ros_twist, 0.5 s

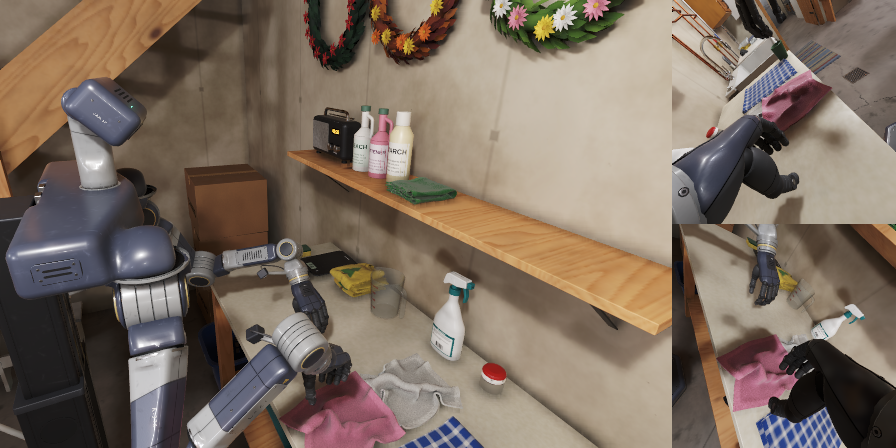R 348 -310 200, 1 1 -100, 78 63 2, 44, tips 15 17 124, 21 76 126, 4 76 125, -12 77 121, -28 79 109. L 465 -9 97, 0 -7 -100, -5 100 -6, 43, tips 14 -18 124, 21 -76 125, 4 -76 125, -13 -77 122, -28 -79 109. Base. Camera 59 -837 794, 48 80 -37, 86 -50 3

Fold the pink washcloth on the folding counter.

right_twist: {linear: {x: 0.019, y: 0.082, z: -0.089}, angular: {x: 0.01, y: -0.03, z: 0.63}}
right_gripper: {position: 0.044}
right_thumb: {thumb_x: 0.000, thumb_y: 0.000, thumb_z: 0.000}
right_index: {index_x: 0.000, index_y: 0.000, index_z: 0.000}
right_middle: {middle_x: 0.000, middle_y: 0.000, middle_z: 0.000}
right_ring: {ring_x: 0.000, ring_y: 0.000, ring_z: 0.000}
right_little: {little_x: 0.000, little_y: 0.000, little_z: 0.000}
left_twist: {linear: {x: 0.048, y: -0.103, z: -0.003}, angular: {x: 0.03, y: 0.01, z: 0.00}}
left_gripper: {position: 0.043}
left_thumb: {thumb_x: 0.000, thumb_y: 0.000, thumb_z: 0.000}
left_index: {index_x: 0.000, index_y: 0.000, index_z: 0.000}
left_middle: {middle_x: 0.000, middle_y: 0.000, middle_z: 0.000}
left_ring: {ring_x: 0.000, ring_y: 0.000, ring_z: 0.000}
left_little: {little_x: 0.000, little_y: 0.000, little_z: 0.000}
cmd_vel: {linear: {x: 0.000, y: 0.000}, angular: {z: 0.000}}
